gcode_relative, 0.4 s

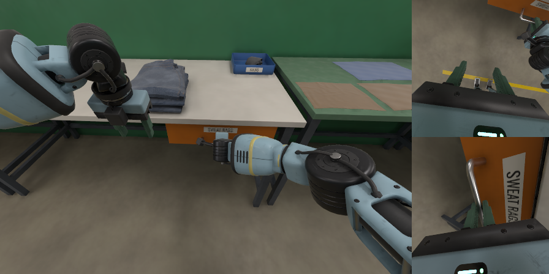R 766 -64 702, 78 -3 -63, 62 -3 78, 12. L 560 182 948, 20 0 -98, -5 -100 -1, 60. Base. Head 0 42. Camera 223 0 1233, 74 0 -67, 0 -100 0

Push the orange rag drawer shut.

T1 G91 G1 X5.1 Y-0.1 Z0.0 A0.0 B0.0 C0.0 S7.8
T2 G91 G1 X0.0 Y0.0 Z0.0 A0.0 B0.0 C0.0 S59.9
